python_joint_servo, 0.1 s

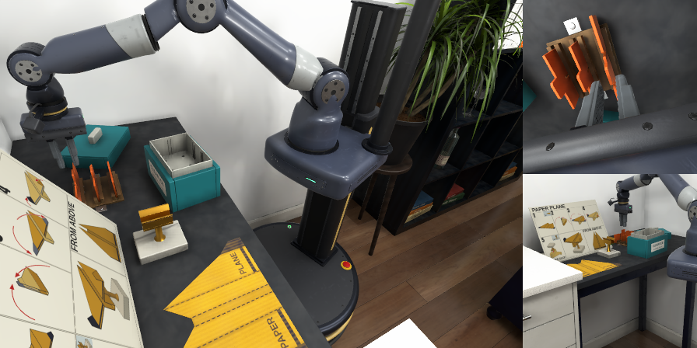R joints 30 66 39 0 75 -100, 614 -317 109, 0 0 -100, 94 -33 0, 18. Torso joints 538. Base. Camera 768 398 541, -63 -51 -59, -67 74 8
arm.servo_j([0.518, 1.147, 0.687, -0.004, 1.304, -1.752])
arm.gripper.move(0.018)
torso.move(0.538)
base.move(0.000, 0.000, 0.000)

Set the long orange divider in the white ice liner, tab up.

arm.servo_j([0.519, 1.172, 0.704, 0.005, 1.263, -1.756])
